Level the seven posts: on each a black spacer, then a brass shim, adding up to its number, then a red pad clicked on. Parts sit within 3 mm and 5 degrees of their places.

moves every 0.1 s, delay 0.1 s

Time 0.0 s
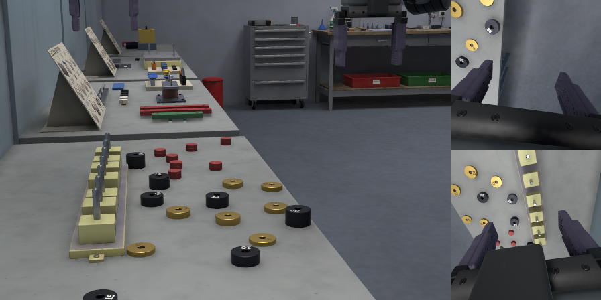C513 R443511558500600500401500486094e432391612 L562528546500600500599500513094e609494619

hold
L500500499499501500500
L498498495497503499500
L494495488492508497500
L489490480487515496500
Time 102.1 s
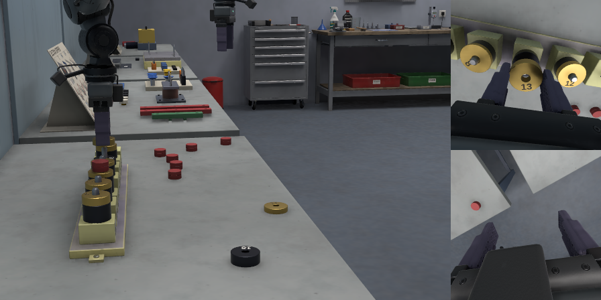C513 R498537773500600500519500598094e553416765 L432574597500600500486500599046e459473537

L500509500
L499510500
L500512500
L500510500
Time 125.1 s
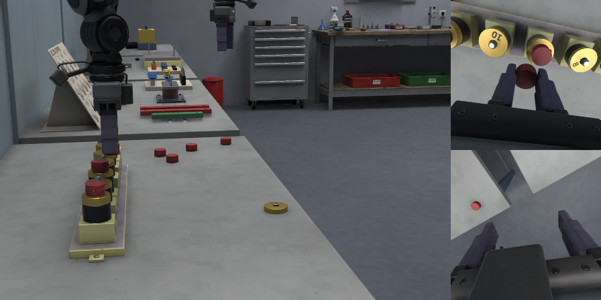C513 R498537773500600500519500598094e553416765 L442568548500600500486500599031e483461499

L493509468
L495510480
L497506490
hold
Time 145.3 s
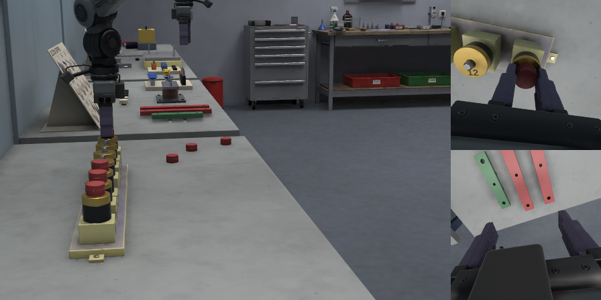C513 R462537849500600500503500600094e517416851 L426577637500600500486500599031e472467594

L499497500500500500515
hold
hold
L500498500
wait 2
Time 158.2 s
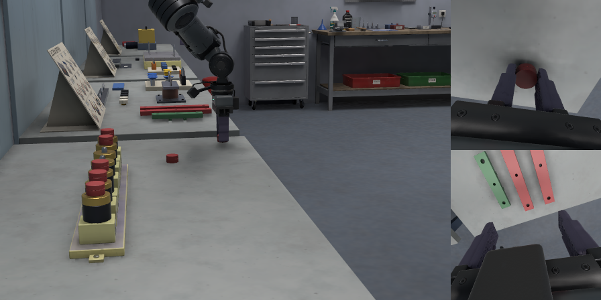C513 R462537849500600500503500600094e517416851 L493596713500600500486500599031e466500649

L478487456
L478488455
L477488456
L477489456e500475455
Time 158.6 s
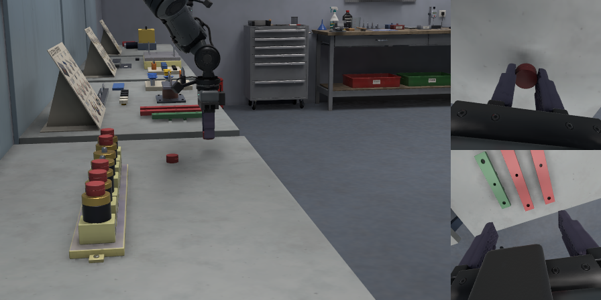C513 R462537849500600500503500600094e517416851 L483590693500600500486500599031e463491628

L477489456
L477489456
L477489456
L477489456
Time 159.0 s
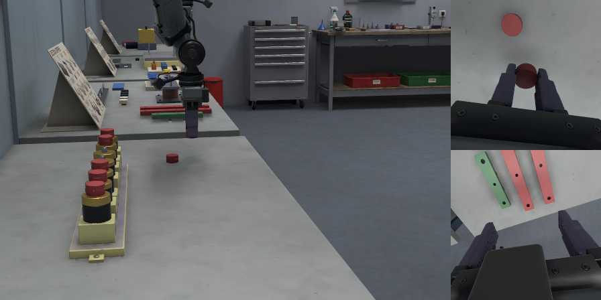C513 R462537849500600500503500600094e517416851 L472585674500600500486500599031e466480608

L477488456
L477488456
L477489456e519477469
L477489455e519478473
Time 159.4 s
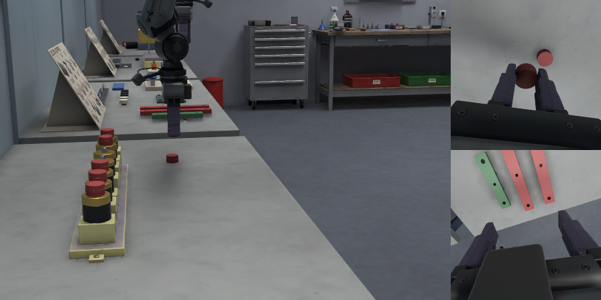C513 R462537849500600500503500600094e517416851 L462580654500600500486500599031e475470593

L477489456e520480475
L477489456e520483479
L477489456e519485482
L477489456e517487485
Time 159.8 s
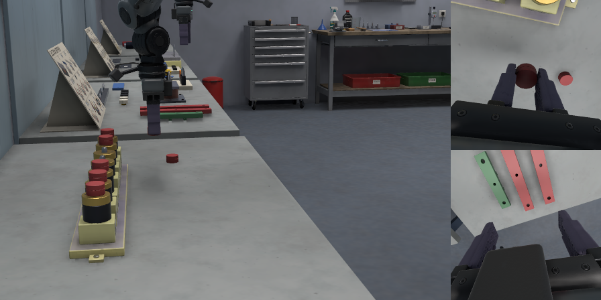C513 R462537849500600500503500600094e517416851 L452575635500600500486500599031e483462583

L477490456e515487487
L477490455
L477490455
L477491456
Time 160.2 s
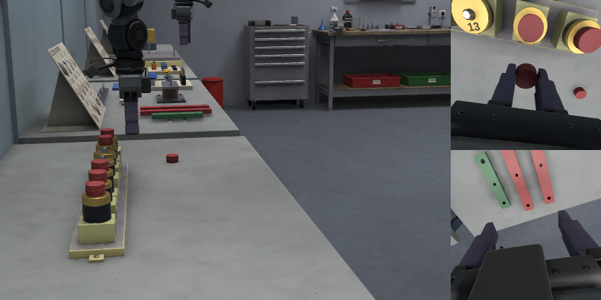C513 R462537849500600500503500600094e517416851 L441570615500600500486500599031e489457579

L478495458
L480499461
L485504472
L491509483
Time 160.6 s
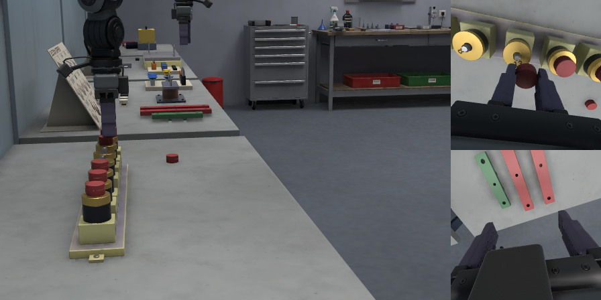C513 R462537849500600500503500600094e517416851 L433570599500600500486500599031e489457579

L496508493
L499503498
hold
hold
L500504501
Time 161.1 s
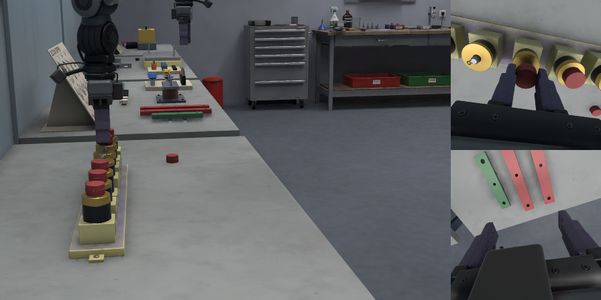C513 R462537849500600500503500600094e517416851 L432572597500600500486500599031e488458579

L500508500
L501510500
L501510500
L500511500
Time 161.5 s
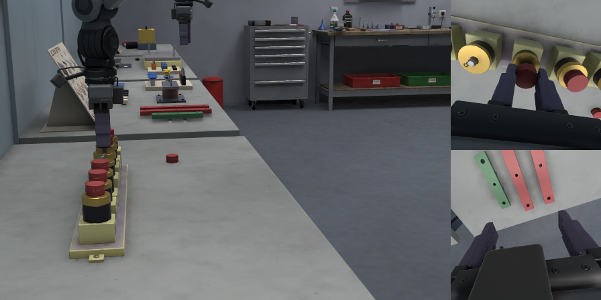C513 R462537849500600500503500600094e517416851 L432575597500600500486500599031e487460580

L500510500
L500508500
hold
L500503500
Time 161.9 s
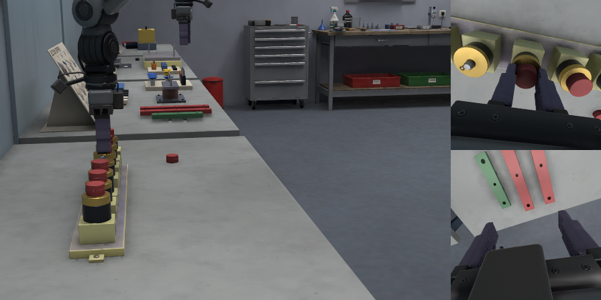C513 R462537849500600500503500600094e517416851 L432577597500600500487500599031e487460581

L500498500
L500497500
hold
hold
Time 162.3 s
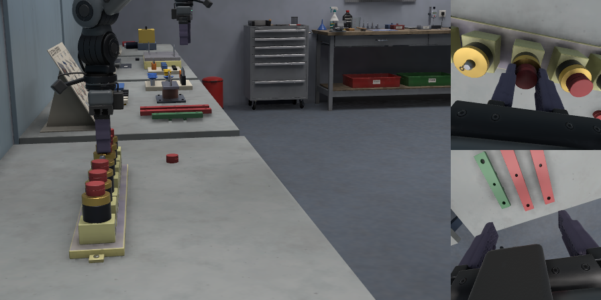C513 R462537849500600500503500600094e517416851 L432577597500600500487500599031e487461580

L500497500500500500515
hold
hold
hold
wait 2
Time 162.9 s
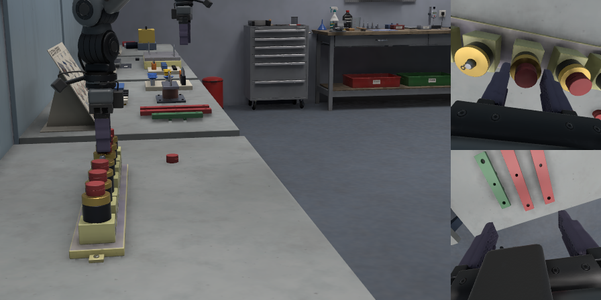C513 R462537849500600500503500600094e517416851 L432576597500600500487500599046e487460580

L500498501
L501486502e502490497
L502473505
L507470517
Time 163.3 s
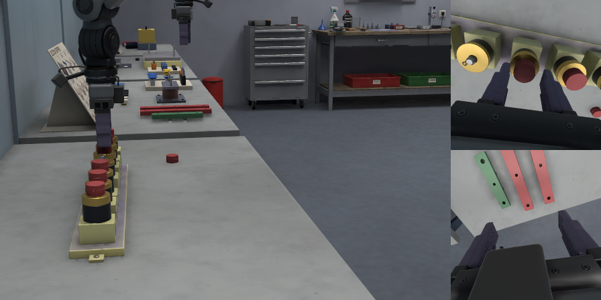C513 R462537849500600500503500600094e517416851 L432570598500600500487500599046e489456579

L514476532
L518492542
L519508546
L519518547
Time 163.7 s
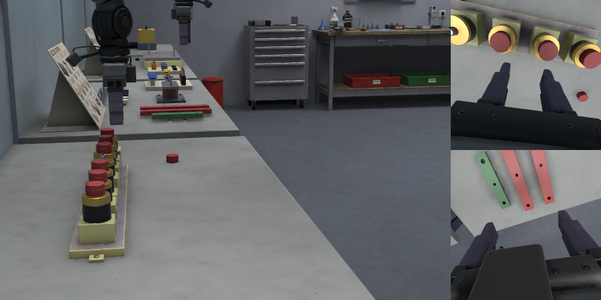C513 R462537849500600500503500600094e517416851 L440566615500600500487500599046e489456578

L518521547
L519522546e481514515
L519523545e479515518
L519523544e479517520
